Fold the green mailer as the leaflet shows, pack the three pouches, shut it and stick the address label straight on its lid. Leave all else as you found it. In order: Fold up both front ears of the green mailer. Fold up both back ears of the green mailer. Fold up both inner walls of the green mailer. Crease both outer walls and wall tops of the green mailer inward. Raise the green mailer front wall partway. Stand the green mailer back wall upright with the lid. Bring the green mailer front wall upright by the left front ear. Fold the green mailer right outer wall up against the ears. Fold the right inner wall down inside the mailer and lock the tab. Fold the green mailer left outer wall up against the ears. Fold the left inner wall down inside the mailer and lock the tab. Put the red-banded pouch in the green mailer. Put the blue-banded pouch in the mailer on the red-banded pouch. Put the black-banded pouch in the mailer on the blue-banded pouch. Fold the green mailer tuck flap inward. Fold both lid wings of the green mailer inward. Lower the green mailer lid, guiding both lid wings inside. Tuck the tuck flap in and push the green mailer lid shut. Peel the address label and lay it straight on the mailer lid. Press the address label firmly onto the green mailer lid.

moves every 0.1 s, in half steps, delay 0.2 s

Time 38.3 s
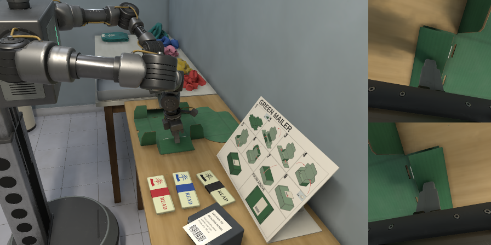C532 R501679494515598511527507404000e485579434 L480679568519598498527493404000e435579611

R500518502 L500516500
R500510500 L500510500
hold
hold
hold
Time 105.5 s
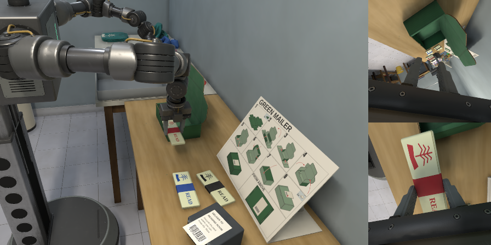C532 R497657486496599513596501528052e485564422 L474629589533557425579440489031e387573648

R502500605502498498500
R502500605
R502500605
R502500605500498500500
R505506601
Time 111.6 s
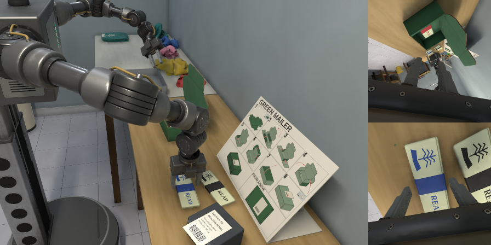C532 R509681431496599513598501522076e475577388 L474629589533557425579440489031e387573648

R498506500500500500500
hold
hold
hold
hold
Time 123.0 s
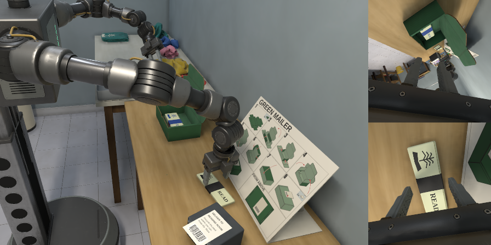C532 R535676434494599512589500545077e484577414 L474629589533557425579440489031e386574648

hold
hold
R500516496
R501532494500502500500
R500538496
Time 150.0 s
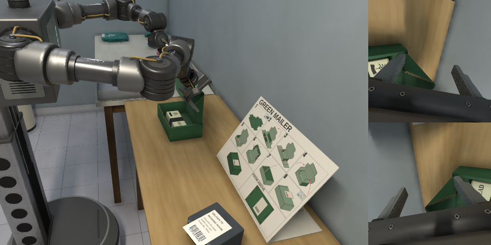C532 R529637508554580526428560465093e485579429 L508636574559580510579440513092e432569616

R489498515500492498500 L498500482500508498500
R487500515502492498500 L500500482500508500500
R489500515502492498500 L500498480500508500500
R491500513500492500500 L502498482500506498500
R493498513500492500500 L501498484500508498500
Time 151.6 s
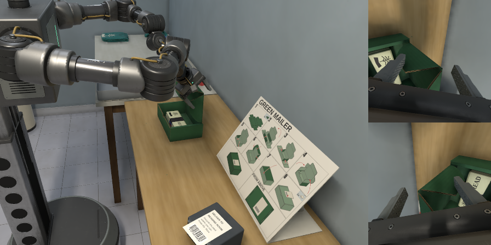C532 R524636516552579534435562456093e485580430 L508636566562579503579438502092e433570615

R476512494496496500500 L481512492502508500500
R472518493496494498490 L473518489506508501493
R467524493494492495500 L469524487508508499500
R465530491495492493494 L467530487508508497494
R467532491495492487500 L465534487511508493500
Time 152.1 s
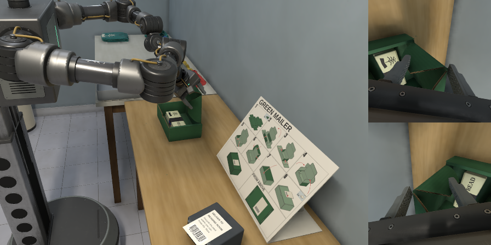C532 R518640514551579534437561452073e485583429 L503639564561579502579439496073e432572616

R467536493496492484495 L467538489513508489495
R469538493496492482500 L469540489513508487500e502526496
R472538493498492480497 L473540489513508485496
R478536494500496480500e493530493 L477538490513504485500
R482534494500498480500e492530495 L481534492513502485500
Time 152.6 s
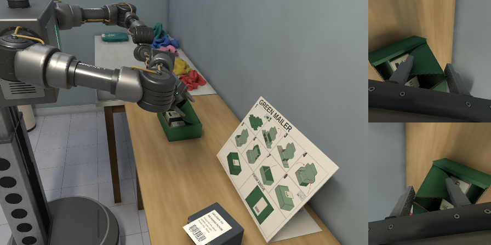C532 R509649512560573534450567445059e484591427 L494648561569572505572433483059e432579615

R488526497499498484500 L488528495509502487500
R490522497499498488500 L492524497507502491500
R494514499 L496516498505500494500
R496510500 L498512498
L498506500
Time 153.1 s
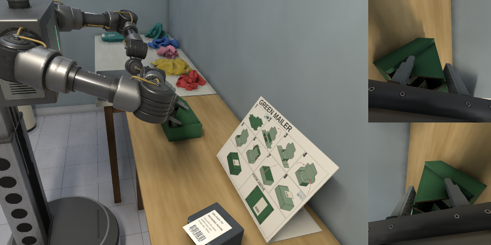C532 R506656511569563535462573443059e482597425 L491656559577563510564427475058e433587613

R500502500
hold
hold
hold
L502506500500502498500
L504512500
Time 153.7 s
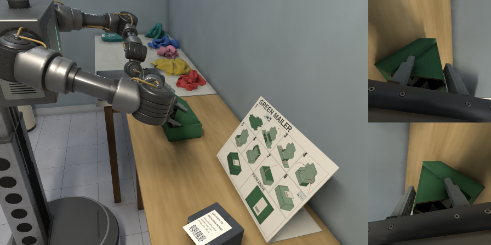C532 R506657510569563535462573443059e482597425 L490657559577563510563427475058e432587613

L502516502500500496500
R498498500 L502514504
R494486497 L502510504502500498500
R489472493500500500504 L502508502502500500497
R481452486e508476521 L502508502500500500496
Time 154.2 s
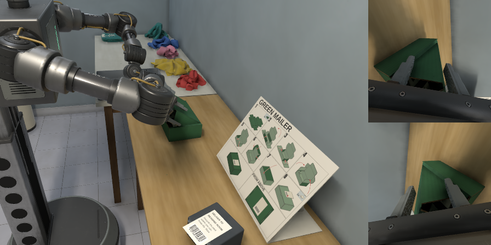C532 R505657510569563536462573443059e482597425 L491659559579560510561425474058e431588615

R475438484500502502500e520428544 L502506502500500500490
R472440493503510512500e523366574 L504504502500500500503
R474454504502520524500e516352586
R471466513501528534493e499374572
R468480525504532545500e490396559 Le500498498
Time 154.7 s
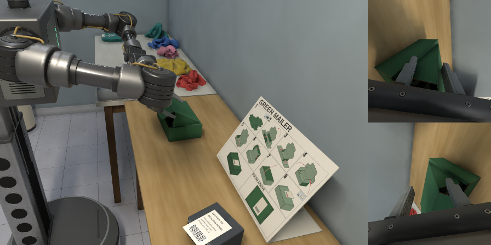C532 R499643508566566534456572447063e486574438 L491659560579560510560425474048e431588615

R467488535505536551491e483406555
R466496541505536553500e480420546
R474500546506530545500e482446541
R486518541503520530500
R497530532503510516500
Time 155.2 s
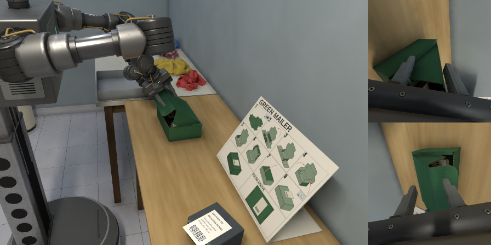C532 R490639516542588520417546469051e482552452 L491659560580560510560424474057e431588615

R504532524501504506500
R504526516
R503512508500500500500
hold
hold
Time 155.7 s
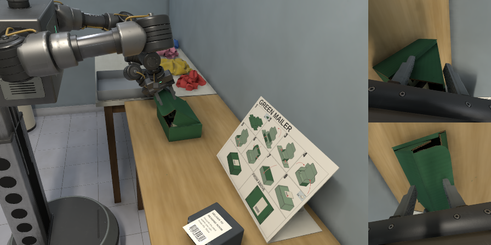C532 R489646523533592519410537476051e481557457 L491659560580560510560424474057e431588615

hold
R496506498
R492512495
R492516495
R494514495500498500500
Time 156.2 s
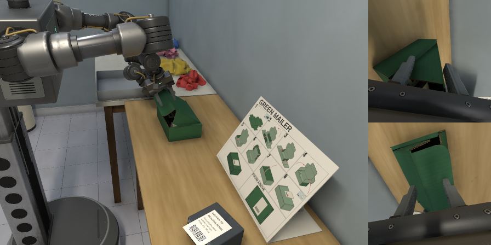C532 R489647523533592519410537476051e481558457 L491659560580559510560424474057e431588615

R500514500
R510512503
R518514506
R524516506
R524516506
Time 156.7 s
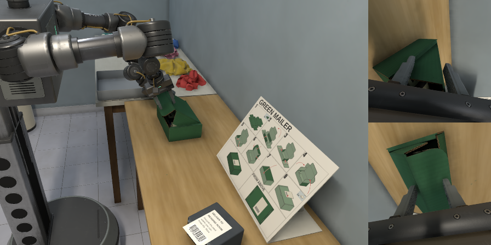C532 R490651523533592519411537475051e482561457 L491659560580559511560424474057e431588615

R524518506
R522518506
R518518506500500500497
R512518503
R508518503
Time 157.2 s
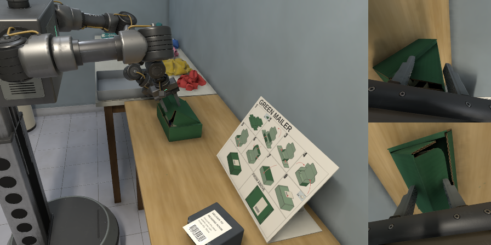C532 R495655524533592519410537476052e482565457 L491659560580559511560424474057e431588615

R504516502500500500490
R500512500
R494514499500500500509e499504506
R492520499e499508506
R492522499e500512504
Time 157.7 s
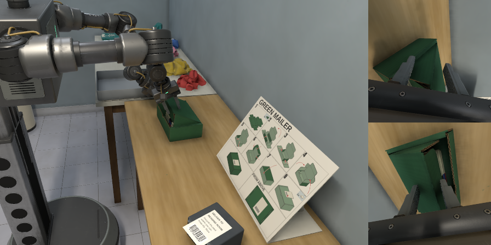C532 R495658524534592519411538475041e482567458 L491659560580559510560424474057e431588615

R490522499500500504519
R486518497494500518500
R480512494487498529508
R478508494485496535500
R482504496487498533500
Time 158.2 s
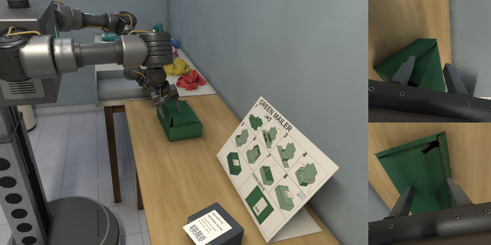C532 R492662523524596515408527473073e482569459 L491659560580560510560424474057e431588615

R488502499492498521500
R494502499
hold
hold
R494504497495498508500 L495496508499504508497
R490508497491496513500 L490484517499508514487
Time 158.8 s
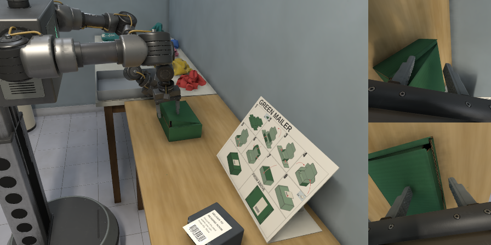C532 R490662523509599509405511471073e481569461 L491659560580560510560424474057e431588615

R494512497493498511500 L485468533500512522500
R496516500 L478456540499518528476
R496518500 L469450551497522532500
R496518500 L465454557497522536491e442424557
R498514500 L464458561497522534500
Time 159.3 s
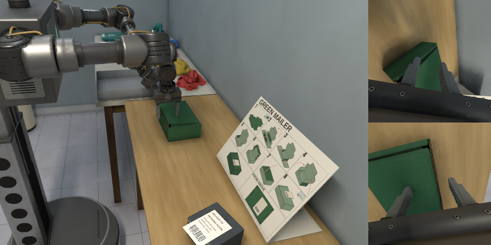C532 R489665522502600505405503469072e480571464 L487652567568573501569436467033e423575626

R498510500 L467462555497520532496
R500510500 L474472542498514524500
R500510500 L481480526499510516500
L491490513
L500496504500502504500
